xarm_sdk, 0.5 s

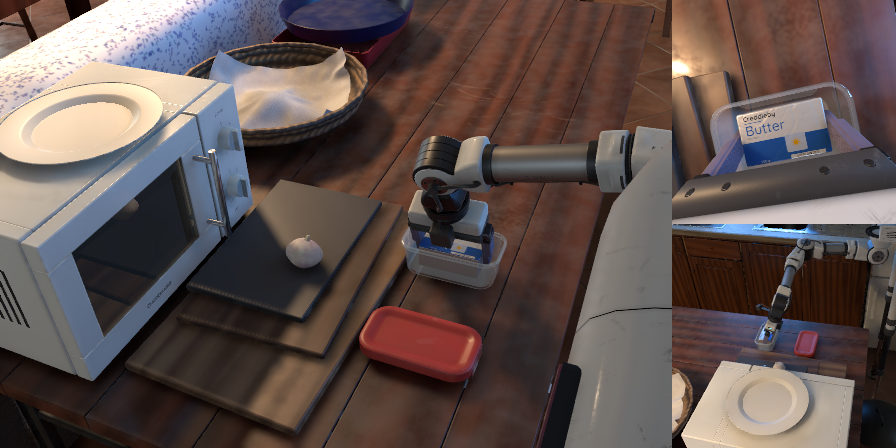R 700 449 823, 35 -1 -94, 0 -100 2, 100. Camera -158 212 1561, 70 37 -61, 42 -91 -6
arm.set_servo_cartesian([700.4, 449.4, 822.6, 179.0, -20.6, 0.6])
arm.set_gripper_position(773)

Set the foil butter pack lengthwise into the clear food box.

arm.set_servo_cartesian([700.2, 449.8, 808.3, 179.0, -20.9, 0.7])
arm.set_gripper_position(850)
